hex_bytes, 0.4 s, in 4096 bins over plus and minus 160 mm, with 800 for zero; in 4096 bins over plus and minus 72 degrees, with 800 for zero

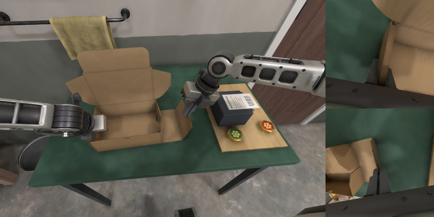R 87 419 335, -34 94 -4, 93 34 14, 2. L -241 468 296, -6 90 43, 99 0 15, 9. Base. Head -8 50. Camera 487, 0 76 64, 100 0 0

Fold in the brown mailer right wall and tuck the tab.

7FC7B37D77A87F77FAFF4800800800800800800F1F800800800800800
